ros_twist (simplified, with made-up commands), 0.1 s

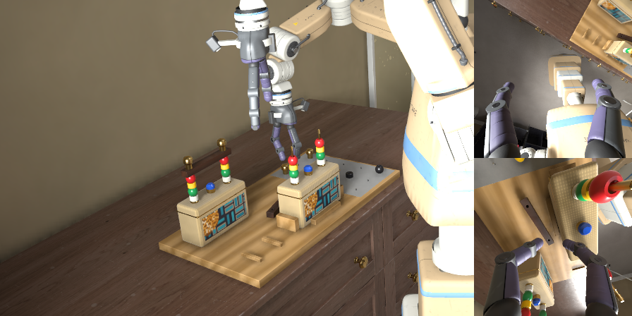R 413 -304 169, -4 11 -99, -68 72 10, 31, tips 0 -24 146, 0 24 146. L 375 164 474, 0 0 -100, 0 -100 0, 126, tips 0 75 146, 0 -74 147. Base. Camera 158 1274 858, 22 -89 -39, -97 -19 -12

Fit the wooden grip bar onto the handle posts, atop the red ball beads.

right_twist: {linear: {x: 0.061, y: -0.051, z: -0.092}, angular: {x: 0.19, y: -0.04, z: 0.72}}
right_gripper: {position: 0.032}
right_thumb: {thumb_x: 0.000, thumb_y: 0.000, thumb_z: 0.000}
right_index: {index_x: 0.000, index_y: 0.000, index_z: 0.000}
left_twist: {linear: {x: 0.000, y: 0.000, z: 0.000}, angular: {x: 0.00, y: 0.00, z: 0.00}}
left_gripper: {position: 0.126}
left_thumb: {thumb_x: 0.000, thumb_y: 0.000, thumb_z: 0.000}
left_index: {index_x: 0.000, index_y: 0.000, index_z: 0.000}
cmd_vel: {linear: {x: 0.000, y: 0.000}, angular: {z: 0.00}}
